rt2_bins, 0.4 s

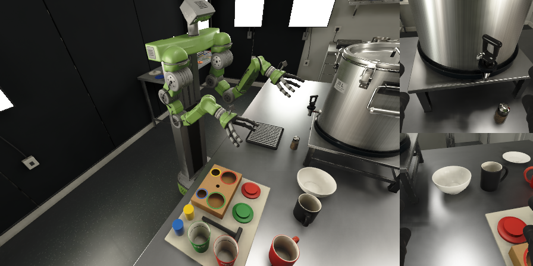R 511 -199 210, 93 -1 -37, -1 -100 0, 126, tips 18 -73 147, 18 73 147, -18 73 147, -18 -73 147. L 573 199 308, 92 0 -38, 0 -100 0, 126, tips 18 74 147, 18 -74 147, -18 -74 147, -18 74 147. Base. Camera 823 -826 751, -56 56 -60, 75 66 -8

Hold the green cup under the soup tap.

0 156 87 164 129 131 117 51 128 139 128 128 116 128 128 116 128 128 140 128 173 115 149 127 150 147 53 128 117 128 128 141 128 128 141 128 128 115 128 128 128 128
